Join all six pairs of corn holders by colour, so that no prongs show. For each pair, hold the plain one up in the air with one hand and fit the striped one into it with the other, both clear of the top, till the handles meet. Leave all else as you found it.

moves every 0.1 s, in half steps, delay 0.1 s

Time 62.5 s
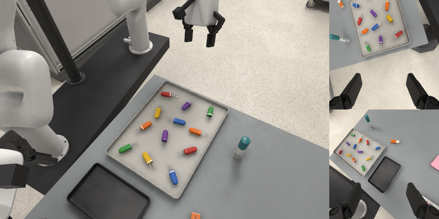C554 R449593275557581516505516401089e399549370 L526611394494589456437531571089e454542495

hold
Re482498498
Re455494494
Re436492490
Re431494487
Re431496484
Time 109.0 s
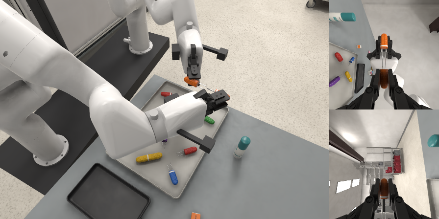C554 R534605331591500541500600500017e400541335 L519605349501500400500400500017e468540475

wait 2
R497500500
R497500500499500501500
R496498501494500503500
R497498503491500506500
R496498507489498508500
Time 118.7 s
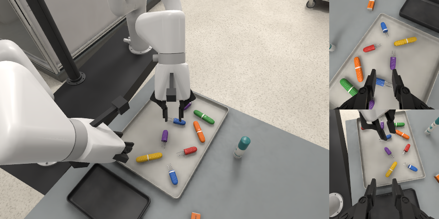C554 R472620310536585539573501431034e374546359 L502636339497582443400502508035e478544462

R500500500500498500500 L477510494500512503500
L489504497
L496502499
hold
hold
hold
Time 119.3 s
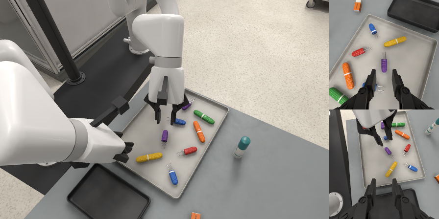C554 R472620310536585539573501432034e374546359 L498637338493582444401501514035e479545461

L500508494
L499516487
L497532480501500501500
L497538475
L495542472
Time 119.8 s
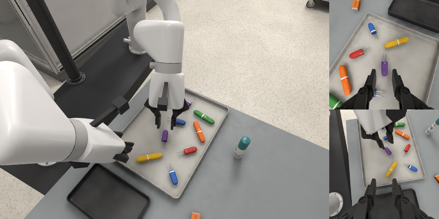C554 R472619310536585539573501432034e374546359 L498643335492583444401500514035e483547456

L496534476500500500466
L497520483
L500512494
hold
hold
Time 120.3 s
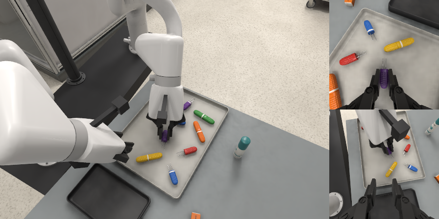C554 R472620310536585539573501432034e374546359 L498648331492583444401500514017e486550451

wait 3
R504502504 L500488506
R510504510 L503472511499500501500
R517508520 L514448523500498506500
R525512528 L525432537503494511500
R535516544 L539418551506492517500
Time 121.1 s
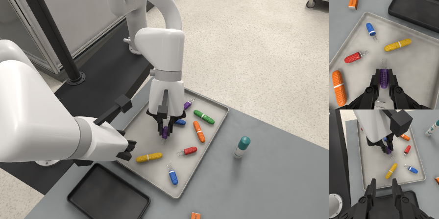C554 R474620312536585539573501432034e375546358 L498643334491582444401499513017e484548455

R543518553 L543418558508490523500
R549522558e509498497 L553414563510488527500
R552524564 L553414563510488530500
R555524567 L555414564508488528500
R559524568 L556418565508488528500
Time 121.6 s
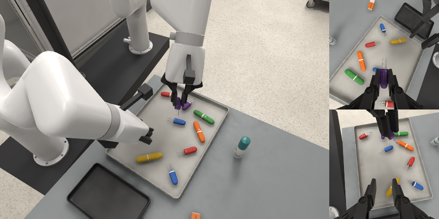C554 R486626327535585540574501432034e378544355 L511620349480583448403478501017e473541470

R559524568 L553426563510486530500
R558524567 L551438560511486534500
R558524567 L548452557511484537500
R556522565 L545462554511484537500
R553524563 L542470554511482537500
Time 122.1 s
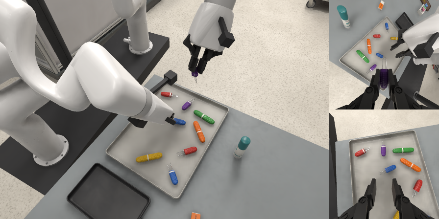C554 R501632343535585540574501432034e387541348 L524604364465580450413453486017e474541473

R549520558 L541470553511482537500
R542516548 L541474550510484535500
R532512538 L536478543510486533500
R522508523500502497500 L527482533507490524500
R513506516 L517488520504494516500
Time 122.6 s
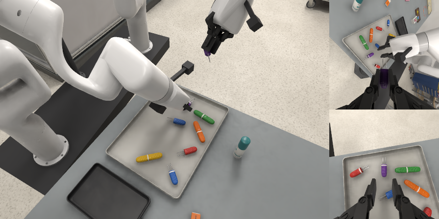C554 R511637356535585539573501432034e397540342 L533598376451572451432433470017e482542473

R506502506 L507496510503498509500
R503500503499500499500
hold
R500500500
L500500500
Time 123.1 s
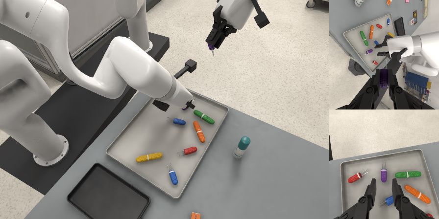C554 R513637357537585539573500432034e397540341 L535597378448570451436430468017e483543473

R501504501
R506510506
R510524513
R514536517
R517542520
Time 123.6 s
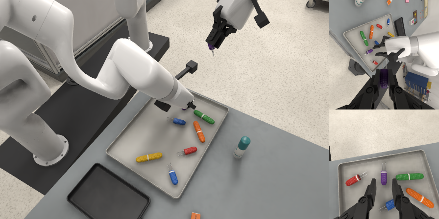C554 R514641359536585539573500432034e402541338 L535597378448570451436430468017e483543473

R518540519500500500500
R513530516500500500466
R507516507
hold
hold
